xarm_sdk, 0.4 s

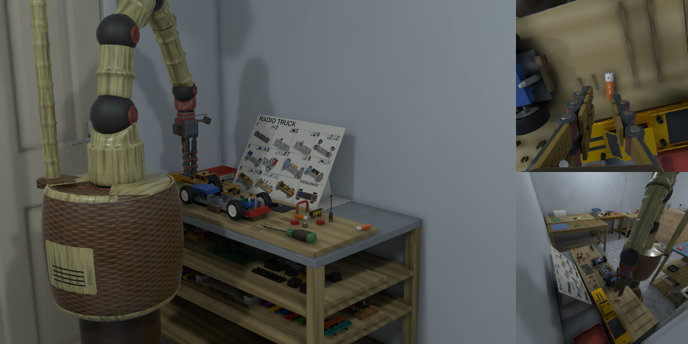R 537 100 105, -1 -2 -100, 51 86 -2, 23. Camera -1469 -1260 697, 85 46 -25, 47 -88 -1
arm.set_servo_cartesian([536.7, 99.9, 105.0, -179.0, 0.1, 149.2])
arm.set_gripper_position(145)

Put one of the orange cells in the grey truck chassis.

arm.set_servo_cartesian([543.7, 113.2, 77.2, -179.6, -0.1, 152.2])
